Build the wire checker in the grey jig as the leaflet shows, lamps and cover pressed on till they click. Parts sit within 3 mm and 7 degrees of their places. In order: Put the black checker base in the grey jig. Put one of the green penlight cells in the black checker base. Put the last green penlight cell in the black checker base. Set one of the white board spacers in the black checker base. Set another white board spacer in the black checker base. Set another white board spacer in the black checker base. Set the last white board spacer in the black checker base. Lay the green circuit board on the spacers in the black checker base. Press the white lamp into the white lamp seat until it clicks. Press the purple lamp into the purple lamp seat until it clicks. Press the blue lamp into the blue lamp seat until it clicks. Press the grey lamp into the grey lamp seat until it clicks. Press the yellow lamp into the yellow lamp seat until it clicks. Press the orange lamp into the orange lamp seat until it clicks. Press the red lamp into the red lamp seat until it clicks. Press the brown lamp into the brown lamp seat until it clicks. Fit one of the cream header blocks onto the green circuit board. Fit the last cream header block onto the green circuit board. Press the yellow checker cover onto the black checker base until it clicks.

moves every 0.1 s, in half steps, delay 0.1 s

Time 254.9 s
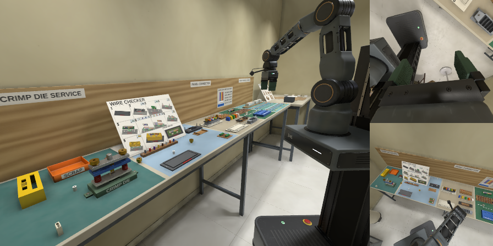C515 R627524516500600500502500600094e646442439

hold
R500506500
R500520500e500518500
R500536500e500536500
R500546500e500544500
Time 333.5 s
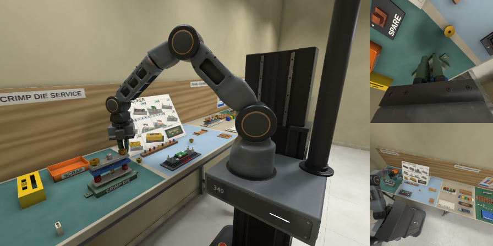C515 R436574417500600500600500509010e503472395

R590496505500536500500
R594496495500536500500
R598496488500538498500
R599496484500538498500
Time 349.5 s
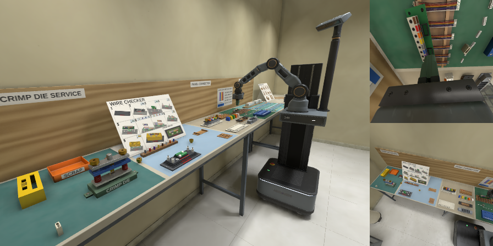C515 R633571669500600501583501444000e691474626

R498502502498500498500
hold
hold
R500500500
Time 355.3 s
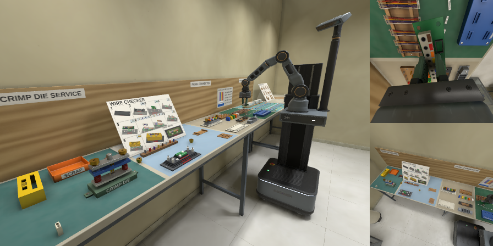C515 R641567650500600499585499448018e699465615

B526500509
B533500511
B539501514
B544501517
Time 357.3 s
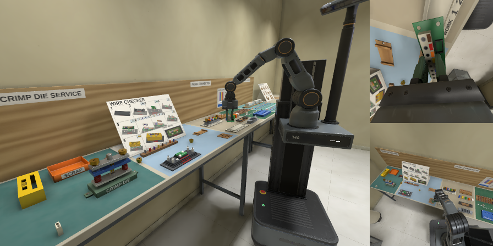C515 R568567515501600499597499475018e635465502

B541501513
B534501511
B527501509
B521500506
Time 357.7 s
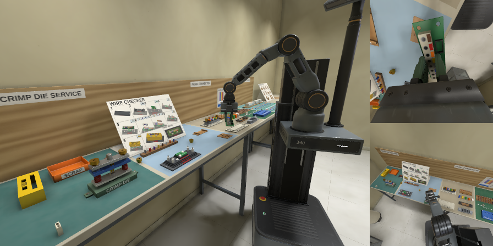C515 R560567493501600500598499479018e627465480

B514500503
hold
B503500500
B508500497
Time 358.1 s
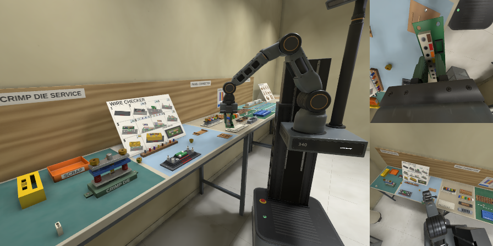C515 R559567490501600499598499480018e626465476

B517500493
B524500488
B531500482
B538499478
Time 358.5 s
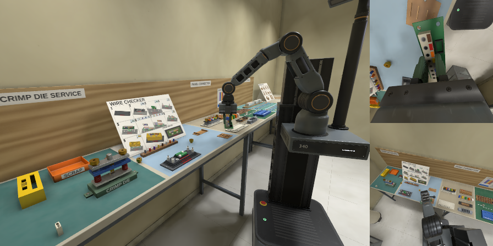C515 R556567483501600499597499477018e622465468

B544499475
R500500500 B549499475
B554499473
B559498469
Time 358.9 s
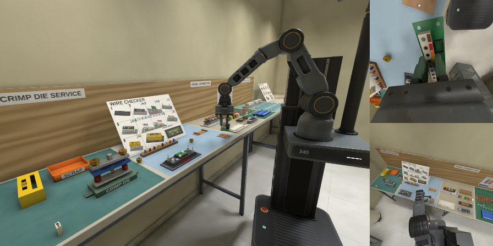C515 R548567472501600499595499469018e613465452

B563498467
B566498466
B568498466
B569497464
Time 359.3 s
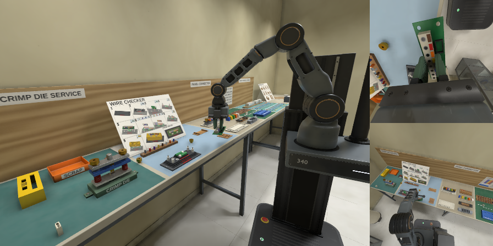C515 R536567458501600499591499460018e598465431

B570497464
B570497466
B569498468
B567498468
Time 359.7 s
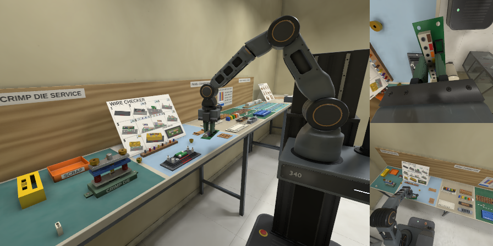C515 R521567445500600499586499450018e580465411

B565498467
B562498468
B558498472
B553498474
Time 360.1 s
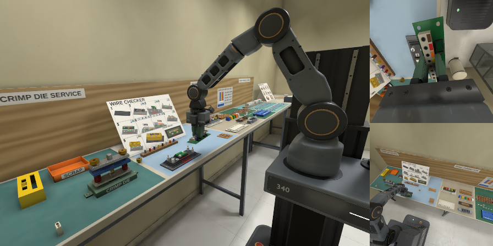C515 R507567434500600499581499442018e563465395

B547499477
B541499481
B535499483
B529499485
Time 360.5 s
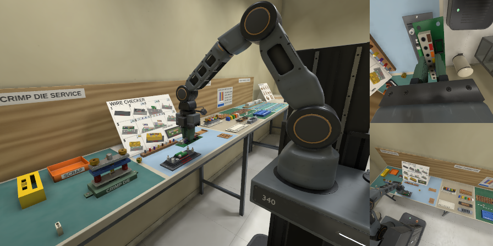C515 R497567427500600499577499436018e550465385

R500498500 B521499490
B514499495
B507499498
hold
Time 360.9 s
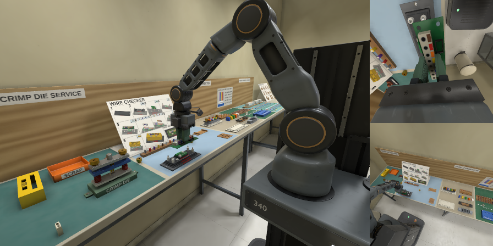C515 R493566425500600499576499435018e545465381

hold
hold
hold
R510520484500502500500 B500500500
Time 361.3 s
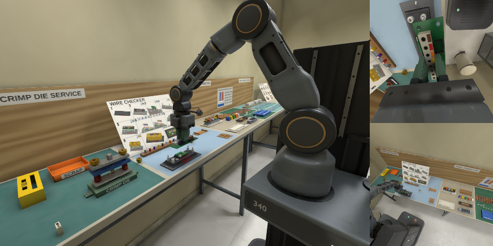C515 R493566425500600499576499435018e545465381

R518538471500506500500
R514538475
R506530489500502500500
R501520496
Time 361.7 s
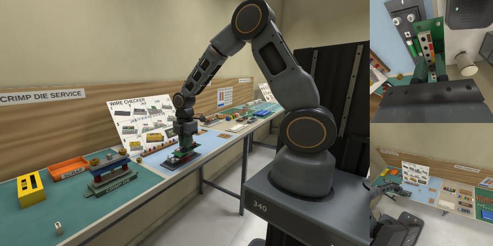C515 R496574420500600499574499432018e544466381

R500510498
R500504500
hold
hold
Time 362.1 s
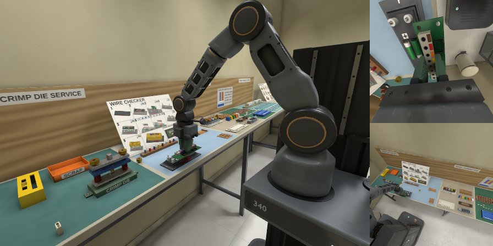C515 R496576420500600499574499432018e543466382

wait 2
R485502523
R471504543
R468510550
R473514543
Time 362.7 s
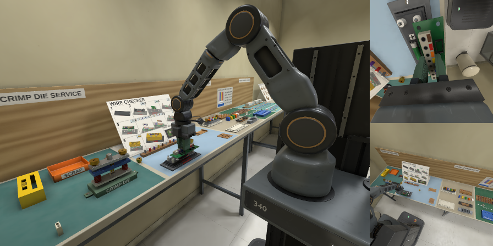C515 R492577426501600499574499432018e539470386

R484518527
R493520509
R498516500
R500510498500500500510
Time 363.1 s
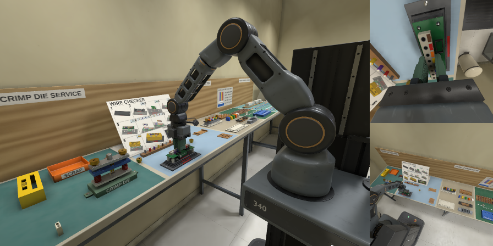C515 R489581431500600499574499432018e536474390

R500504500500500500509
R502500500
hold
R500498500
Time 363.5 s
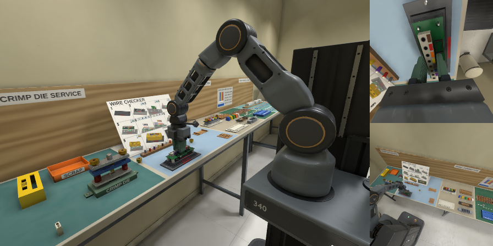C515 R489582431500600499574499432028e536474390

hold
hold
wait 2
R500490500
R498480502500498500489
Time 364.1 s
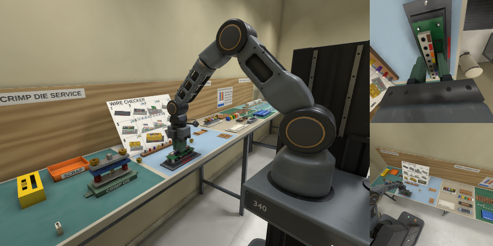C515 R489581431500600499574499432027e536473389

R493476517500488500500
R483478535500476500500
R482488537500470498500
R487494531500466498500
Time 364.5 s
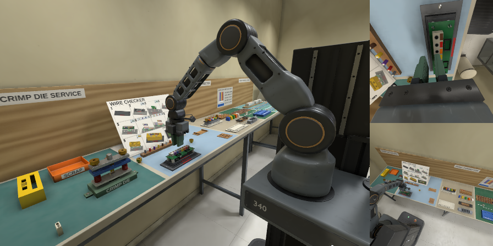C515 R486576437501600499583499445016e536475391

R486496529500466500500
R485496531500466502500
R483496533500464500500
R483496535502464500500
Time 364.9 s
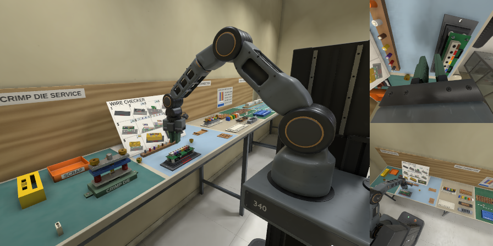C515 R483576444501600499595499469016e534478395

R482498537502466500500
R480498540500466500500
R480498540500466500500
R482498539500466502500
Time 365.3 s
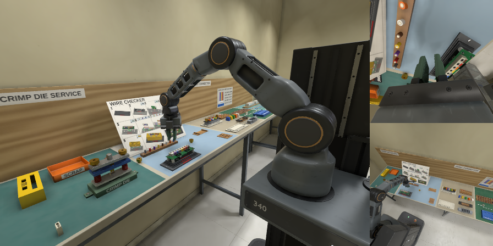C515 R478575452501600500600499495016e531484399

R482496539500466502500
R480496540500466500500
R480498538500466500500
R482498537502464500500
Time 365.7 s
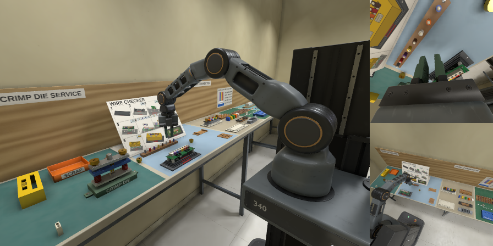C515 R474575461501600499598500522016e528492404

R482498539502466500500
R481500535500468500500
R488510526500476500500
R492516515500488502500
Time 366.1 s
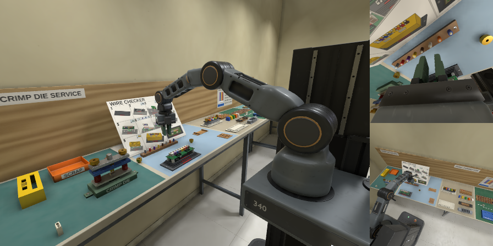C515 R470575468501600500590499544016e526501408

R497514507
R498508502
R500504498
R500502498
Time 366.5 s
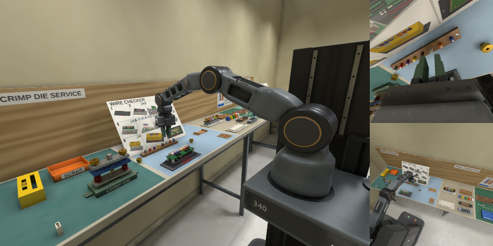C515 R470577469500600500589500546016e525503409

hold
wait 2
R494518511
R489534520
R491538518
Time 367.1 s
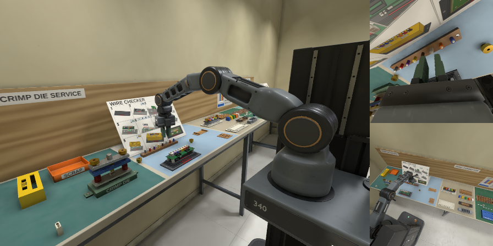C515 R469580471500600500589500546016e524508411

R496532511
R499532504
R498530502
R500516500
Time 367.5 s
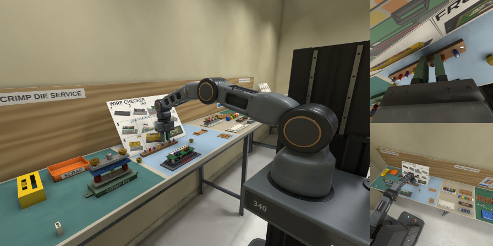C515 R468588473500600500589500546016e523514412

R500504500
hold
R500500500500500498483
hold
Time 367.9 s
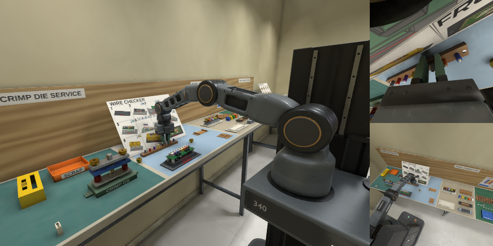C515 R468589473500600500589500546016e523515412

hold
hold
hold
hold
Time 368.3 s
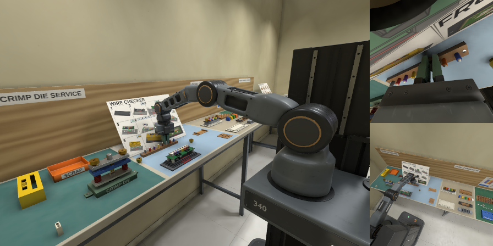C515 R468589473501600500589499546008e523515412

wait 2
R500486500
R501470496
R504458477
R509452454
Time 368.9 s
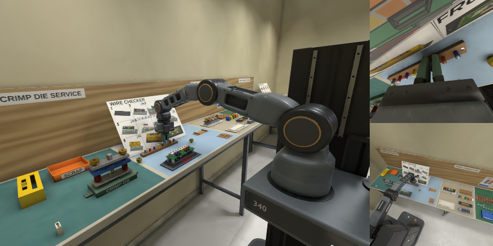C515 R468585472501600500589499546008e524509411

R513454431
R516460414
R519466408
R519470406
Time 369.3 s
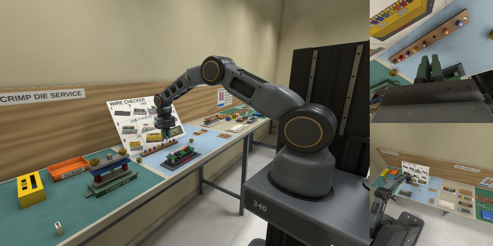C515 R471575456500600500589499546008e528488400

R519472406
R519472406
R518474410
R515480420498500500500
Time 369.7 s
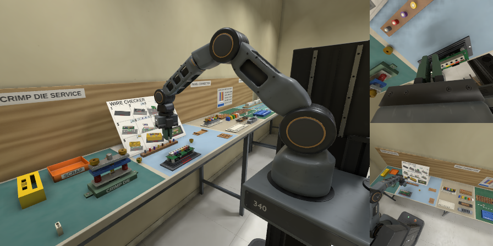C515 R476569435500600500589499546008e534474388

R511496445
R505510471
R500512488
R499508496
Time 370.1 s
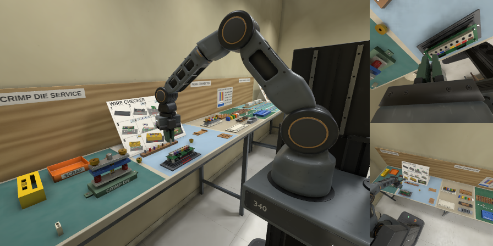C515 R478568425500600500589500546008e536471384

hold
hold
hold
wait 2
R498510500
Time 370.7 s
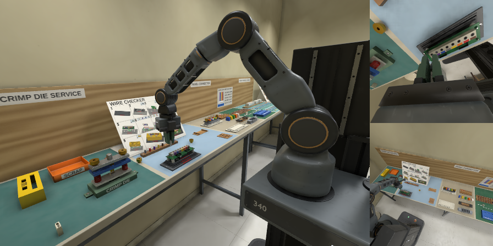C515 R478569425500600500589500545008e536471384

R498518500
R498526500502500502500
R500532500
R500532500500500500500
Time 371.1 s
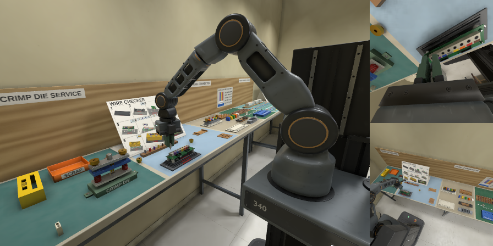C515 R478575425500600501589500545008e534473385

R500530500
R500526500
R500520500
R500522500
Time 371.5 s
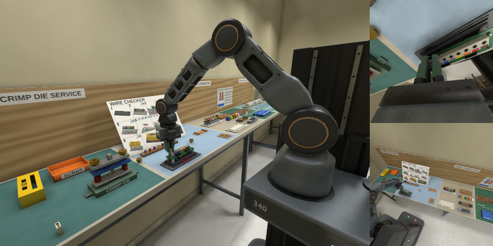C515 R478579425500600500589500546008e532475386

R500528500
hold
R500524500500500500510
R502512500500500500508
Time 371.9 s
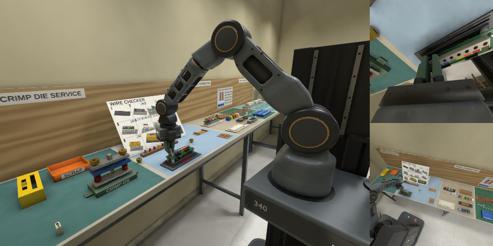C515 R478580425500600500589500546008e531476387

R502500500
R500498500
hold
R500498500
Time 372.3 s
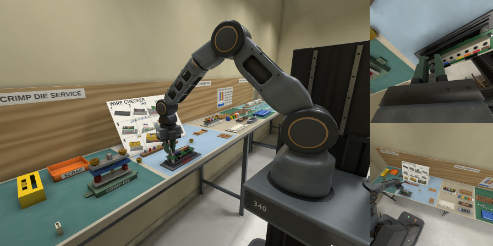C515 R478580425500600500589500546016e532475387

hold
hold
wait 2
R500482500
R496468503
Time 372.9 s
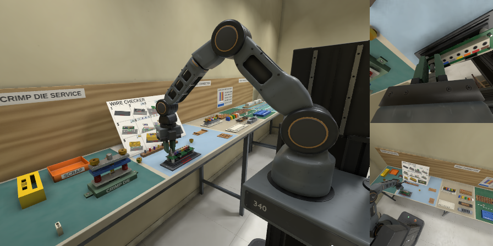C515 R478578425500600500589500546016e532475386

R483468521
R469480544
R455490560
R448498567
